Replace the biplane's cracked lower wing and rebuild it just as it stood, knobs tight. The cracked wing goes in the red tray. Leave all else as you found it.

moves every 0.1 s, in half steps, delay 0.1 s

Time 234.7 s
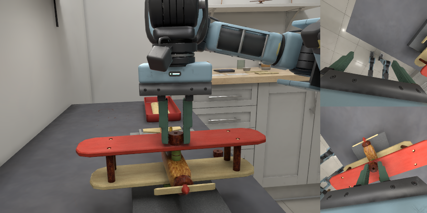C513 R505537351500600501401500517025e521487425 L555522292500600500464500593110e608479238

R502500499498612501500
R502500499498612501500e504482502
R502500499500612500500
R502500499500612500500
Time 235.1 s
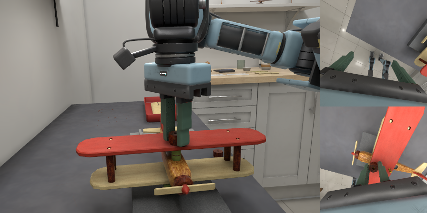C513 R506537351500600500448500585025e521485426 L555522292500600500464500593110e608479238

R502500499500612500500
R500500500500606500500
R500500500500566500500
R500500500500522500500
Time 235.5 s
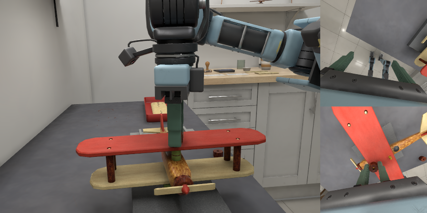C513 R506537351500600501524500597025e522483425 L555522292500600500464500593110e608479238

hold
hold
R500500500500500500510
R500500500500500500508
hold
